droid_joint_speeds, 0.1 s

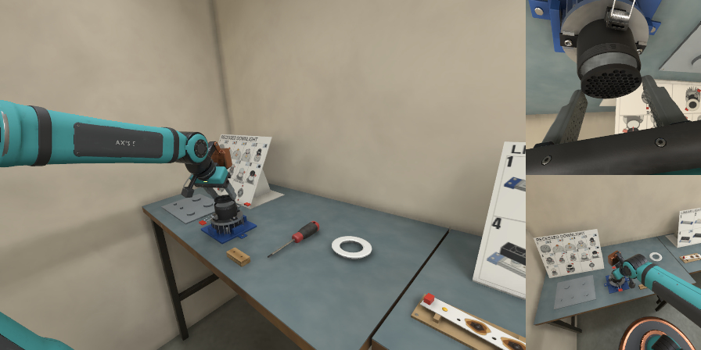R joints -29 -24 128 4 41 -6, 468 240 124, 47 31 -82, -55 83 0, 64. Camera 175 -485 399, 51 81 -28, 83 -55 -11

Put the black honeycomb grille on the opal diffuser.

[0.01, 0.00, 0.03, 0.01, -0.03, -0.01, 0.44]
